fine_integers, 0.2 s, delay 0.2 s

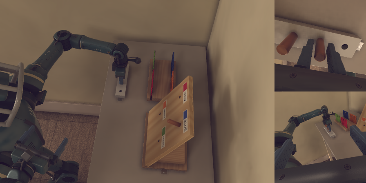R 257 -107 409, 26 96 -14, 96 -27 -5, 110. L 429 459 50, 1 0 -100, 0 -100 0, 27. Base. Camera 572 -624 1342, -3 62 -79, 100 8 2
25663,-10675,40943,-15383,-11154,-12827,11000,42943,45858,5011,-31386,61,-117,2663,0,0,0

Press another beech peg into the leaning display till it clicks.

25662,-10674,40941,-15382,-11154,-12824,11000,42946,45866,4987,-31375,49,-138,0,0,0,0
